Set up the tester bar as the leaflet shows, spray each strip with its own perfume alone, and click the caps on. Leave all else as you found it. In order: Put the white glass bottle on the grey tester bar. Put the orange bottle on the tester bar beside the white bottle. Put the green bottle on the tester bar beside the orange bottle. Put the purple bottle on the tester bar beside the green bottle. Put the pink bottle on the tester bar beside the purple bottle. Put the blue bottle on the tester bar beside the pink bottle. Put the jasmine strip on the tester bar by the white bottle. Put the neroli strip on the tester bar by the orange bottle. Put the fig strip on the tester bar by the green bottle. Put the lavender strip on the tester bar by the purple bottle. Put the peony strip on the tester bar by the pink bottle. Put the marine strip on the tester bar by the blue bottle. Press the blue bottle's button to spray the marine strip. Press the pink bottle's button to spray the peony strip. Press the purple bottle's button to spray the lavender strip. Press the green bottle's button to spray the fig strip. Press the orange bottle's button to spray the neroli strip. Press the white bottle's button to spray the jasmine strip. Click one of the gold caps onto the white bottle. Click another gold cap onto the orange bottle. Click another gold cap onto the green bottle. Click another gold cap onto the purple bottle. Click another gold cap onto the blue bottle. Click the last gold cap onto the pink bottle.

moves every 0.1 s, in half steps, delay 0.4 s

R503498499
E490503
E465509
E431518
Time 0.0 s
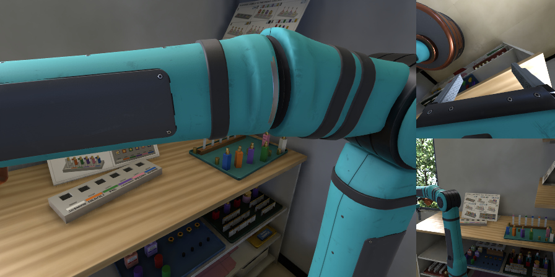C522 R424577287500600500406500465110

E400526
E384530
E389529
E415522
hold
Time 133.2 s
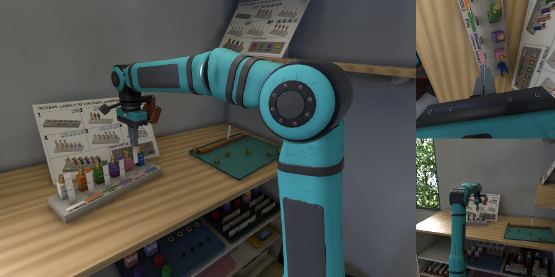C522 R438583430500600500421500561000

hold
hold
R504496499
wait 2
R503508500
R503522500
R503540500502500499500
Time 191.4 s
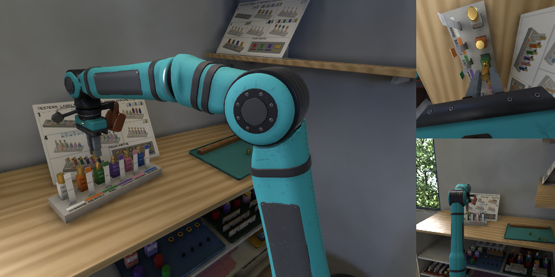C522 R410587416500600500420500561019

R503530498
R504532499
R503532500
R502522499
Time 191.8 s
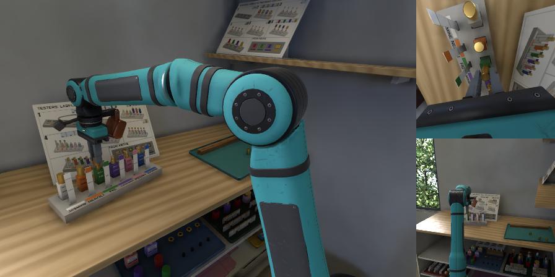C522 R410593416499600499420500561019

R502522499
hold
hold
hold
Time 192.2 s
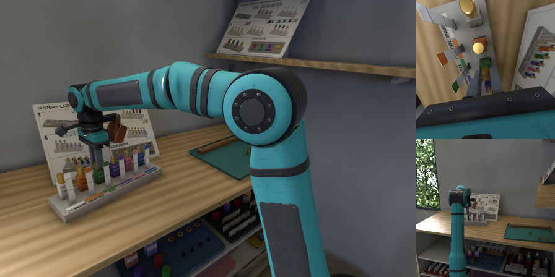C522 R410597416499600500420499561019

hold
R502500499
R502490499
R502488499
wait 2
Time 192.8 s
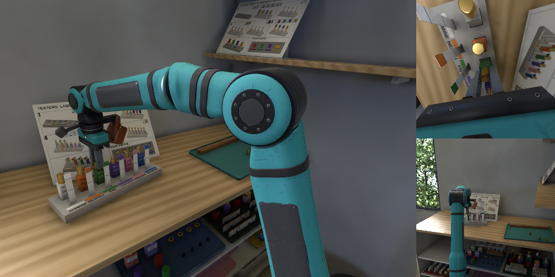C522 R410598416499600499420500561019

hold
hold
R502500499
R502504499
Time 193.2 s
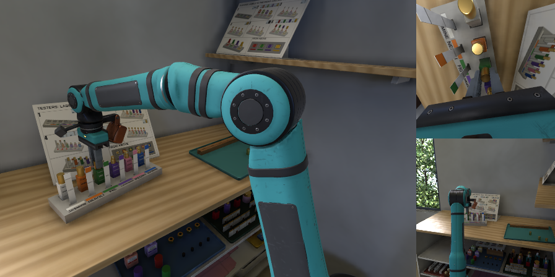C522 R410597416500600499420500561019

hold
R504502499500500500513
hold
hold
R502498499
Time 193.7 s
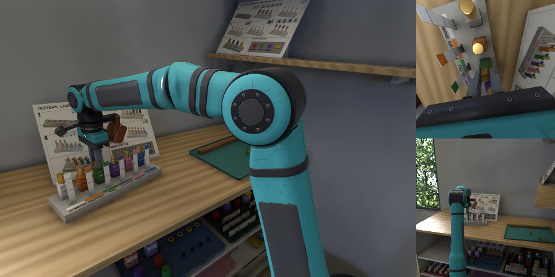C522 R410597416499600499420500561019

R502494499
R502480499
R504460499502500499500
R510424503
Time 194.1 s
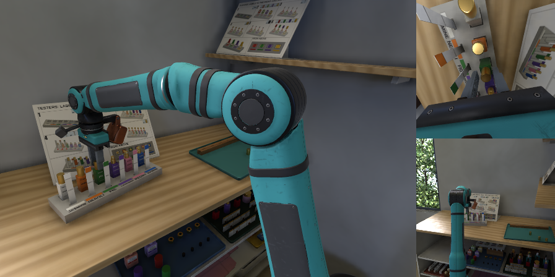C522 R410598416500600499420500561032

R519394508502500499504
R548382524
R580392542
R612424558
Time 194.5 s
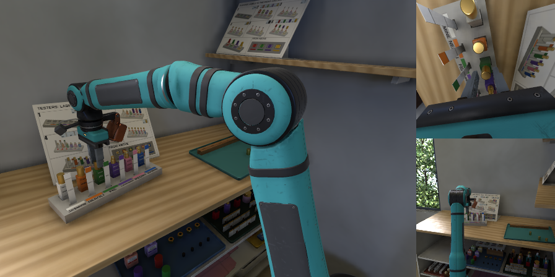C522 R410593416500600500420500561032

R629456567
R639490573
R641510573
R643522575
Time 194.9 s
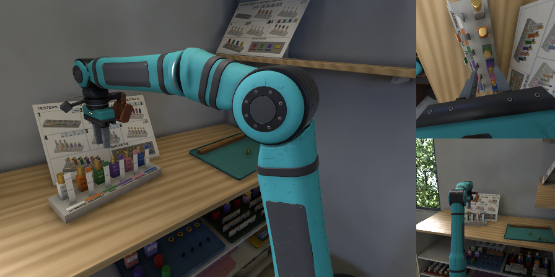C522 R418577420500600500420500561036

R641526573
R641530573
R641530573
R641532573
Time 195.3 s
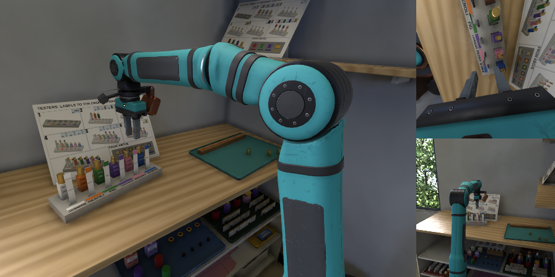C522 R440575432500600500420500561036

R643532575
R641532573
R641530576
R640532575
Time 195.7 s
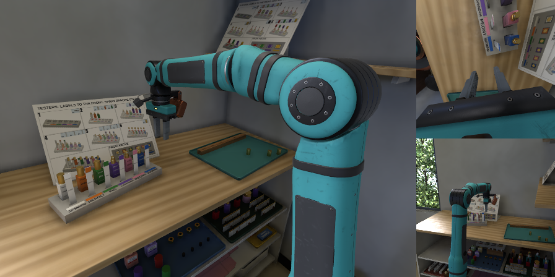C522 R463580444500600499420500561036

R641532576
R641532573
R641532573
R641532573
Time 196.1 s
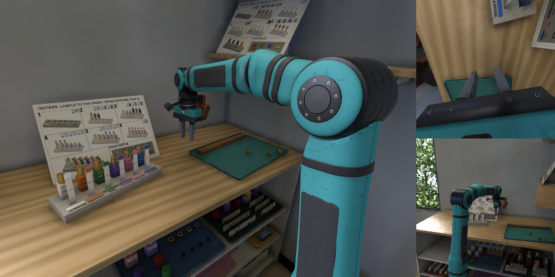C522 R486586457500600499420500561036

R640532575
R640532575
R640532575
R640532575
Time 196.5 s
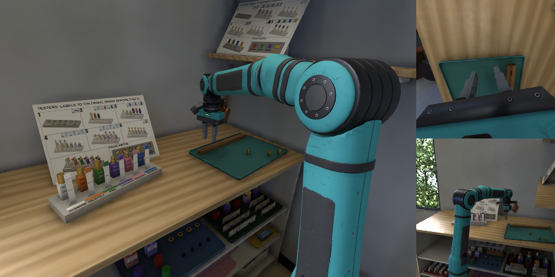C522 R509591469500600499420500561036

R640532575
R632538571
R618544563
R584548544
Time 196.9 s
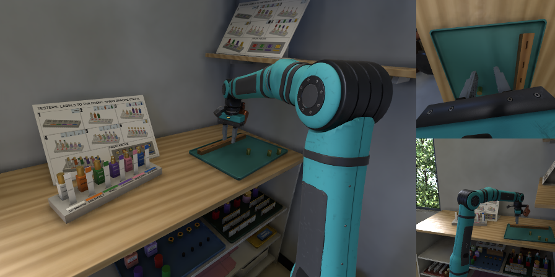C522 R532596482500600499420500561036

R548546526
R517534509
hold
hold
